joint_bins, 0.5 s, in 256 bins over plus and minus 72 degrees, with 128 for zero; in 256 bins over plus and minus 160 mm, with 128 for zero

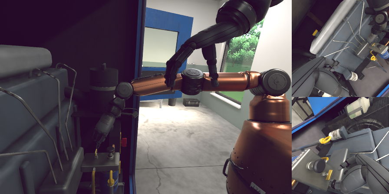R joints 16 85 50 31 -46 48 -78, 723 -132 1021, 30 -15 -94, 34 94 -4, 17, tips 12 18 104, 13 60 105, 6 36 60, -9 34 55. L joints -19 14 1 103 -46 40 44, 507 104 1318, 0 0 -100, -100 0 0, 81, tips 13 10 103, 18 -89 104, 3 -89 105, -11 -90 102. Torso joints 286. Camera 647 393 1371, -15 -94 -29, -99 14 8

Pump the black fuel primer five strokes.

137 122 128 139 136 140 154 53 128 128 128 128 128 128 128 128 129 128 128 128 128 128 128 128 128 128 128 255 128 128 128 128 128 128 128 128 128 128 128 128 128
